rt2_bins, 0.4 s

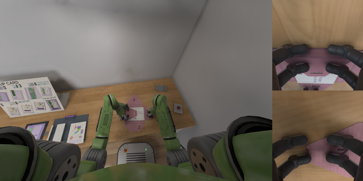R 367 -171 0, 0 -4 -100, 0 100 -4, 29, tips 18 -22 131, 18 22 130, -18 22 131, -18 -19 129. L 386 65 6, 0 -35 -94, 100 0 0, 28, tips 19 22 131, 18 -22 131, -18 -21 131, -18 22 130. Base. Head -2 55. Camera 102 -3 750, 57 -2 -82, -4 -100 0

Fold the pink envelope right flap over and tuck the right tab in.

0 128 129 128 138 129 128 197 128 128 128 128 128 128 128 128 128 128 127 128 128 128 128 128 128 128 188 128 128 128 128 128 128 128 128 128 128 128 128 128 128 128 128 128
